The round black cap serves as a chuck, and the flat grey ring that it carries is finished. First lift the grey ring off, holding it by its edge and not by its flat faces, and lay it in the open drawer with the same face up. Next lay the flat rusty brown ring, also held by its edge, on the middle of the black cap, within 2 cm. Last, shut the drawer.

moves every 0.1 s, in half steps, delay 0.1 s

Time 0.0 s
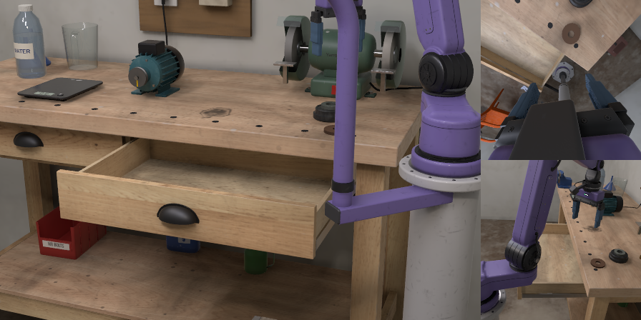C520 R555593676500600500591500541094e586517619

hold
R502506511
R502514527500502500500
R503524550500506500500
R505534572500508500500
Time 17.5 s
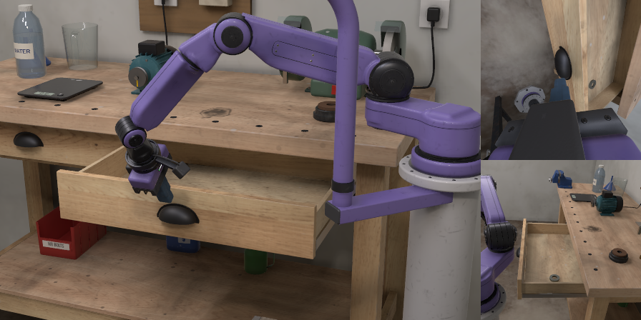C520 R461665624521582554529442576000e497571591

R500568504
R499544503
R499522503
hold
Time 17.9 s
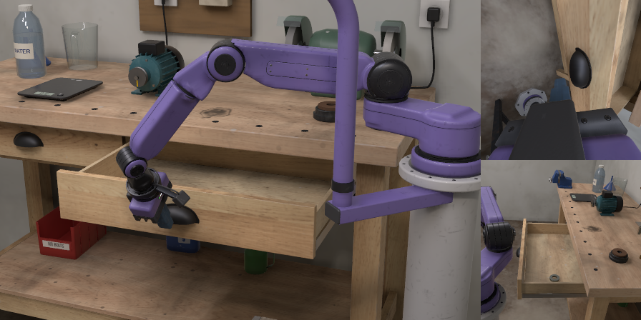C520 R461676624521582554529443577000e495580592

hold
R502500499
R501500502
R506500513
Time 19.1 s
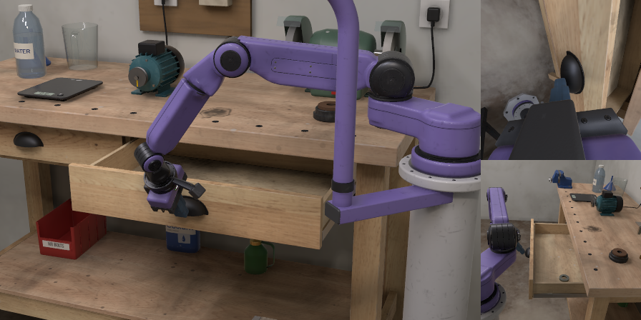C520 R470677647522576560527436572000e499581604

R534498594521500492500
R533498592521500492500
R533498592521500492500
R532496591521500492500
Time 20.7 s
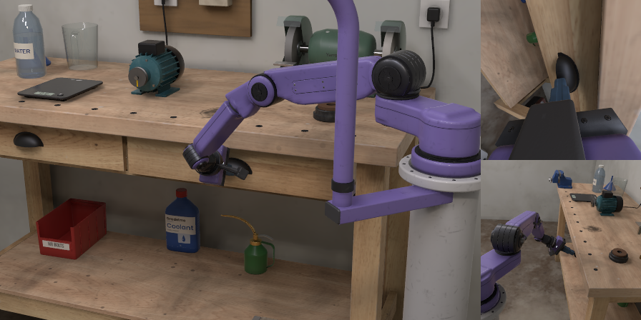C520 R493676710531547583517412544000e516603634

hold
hold
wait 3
R499502498
hold
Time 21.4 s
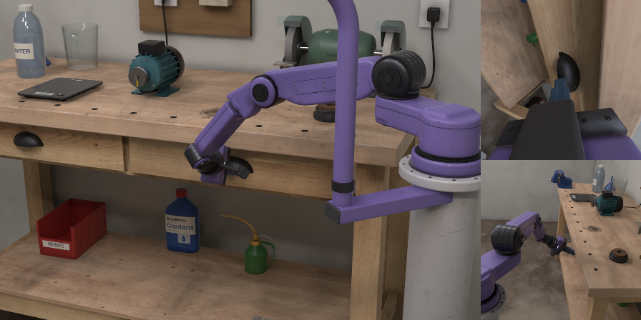C520 R493676710531547583517412544000e516604634

hold
hold
R493494485500500500540
R486490469500500500540
R480486452500500500540
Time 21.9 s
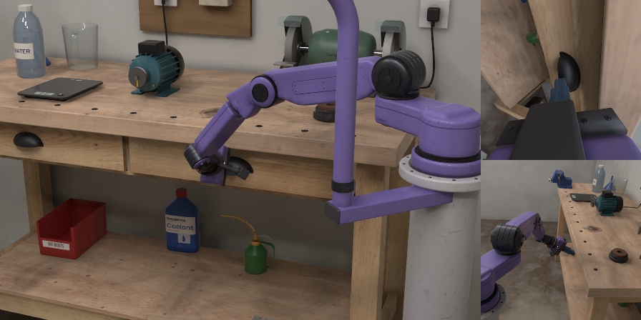C520 R492676708531547583517412544000e514602633

R478482438500500500540
R474480431500500500540e479468466
R476482435500500500540
R482486452499500498540
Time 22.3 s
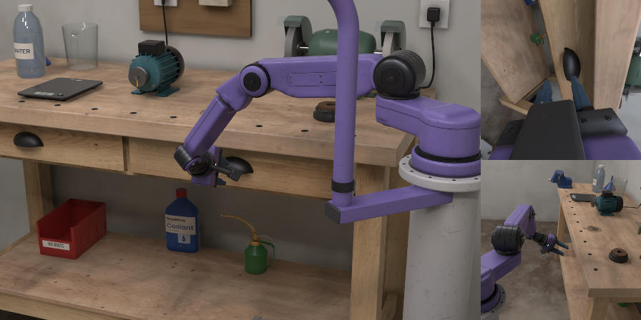C520 R487672694531547583517412544054e510594626

R487490468499502498525
R494496483
hold
hold
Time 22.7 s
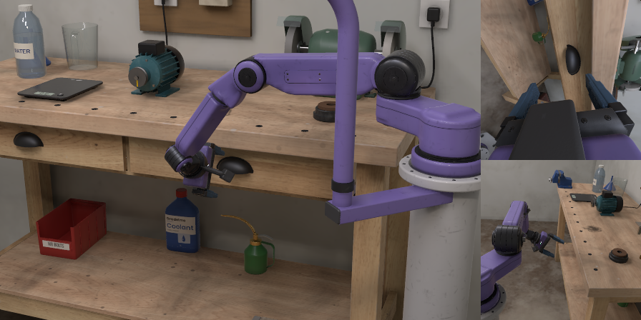C520 R485670688531547583516412544094e508593623

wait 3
R501500502
hold
R501500502
hold
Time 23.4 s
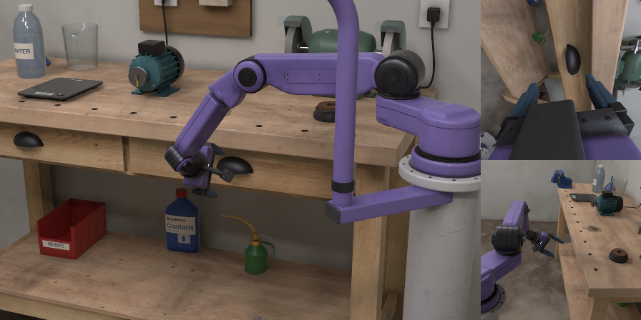C520 R485670688532547582516412544094e508593623

hold
hold
hold
hold
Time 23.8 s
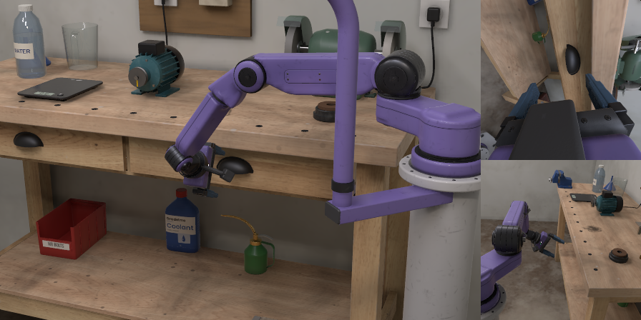C520 R485670688532547582516412544094e508593623

hold
hold
hold
hold
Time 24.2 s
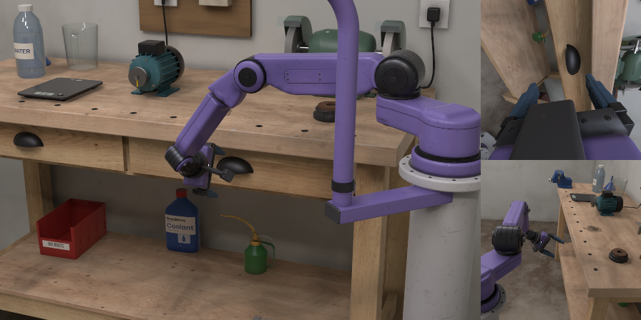C520 R485670688531547582516412544094e508593623

done
